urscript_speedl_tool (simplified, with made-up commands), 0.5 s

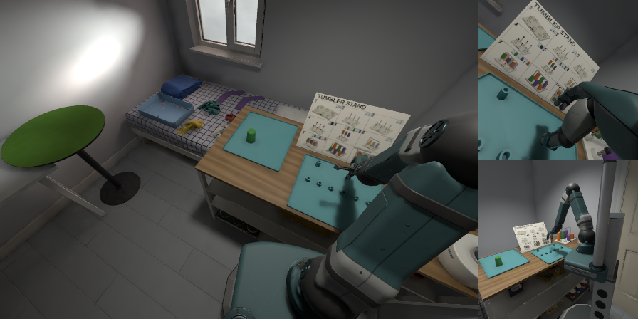R 492 638 424, 12 98 16, 60 -20 77, 60, tips 15 9 124, 24 84 126, 7 85 125. Base. Camera 765, 0 79 61, 100 0 0

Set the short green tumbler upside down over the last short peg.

speedl(in_tool([0.233, 0.008, 0.023, 0.00, 0.08, -0.43]), a=5)
rq_move(95)
set_thumb([0.000, 0.000, 0.000])
set_index([0.000, 0.000, 0.000])
set_middle([0.000, 0.000, 0.000])
set_base([0.000, 0.000, 0.000])
